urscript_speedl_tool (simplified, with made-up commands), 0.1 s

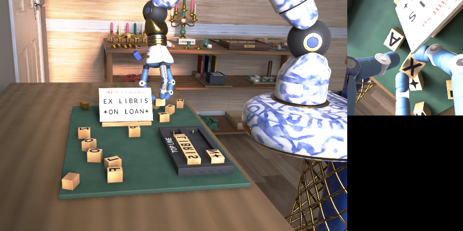R -26 300 1081, 10 95 -30, -32 32 89, 24, tips 0 -16 143, 20 7 145, -21 8 145. Base. Camera 377, 1 32 95, 100 -5 0

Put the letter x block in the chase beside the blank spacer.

speedl(in_tool([-0.143, -0.053, 0.002, -0.03, -0.18, -0.71]), a=5)
rq_move(239)
set_thumb([0.000, 0.000, 0.000])
set_index([0.000, 0.000, 0.000])
set_middle([0.000, 0.000, 0.000])
set_base([0.000, 0.000, 0.00])
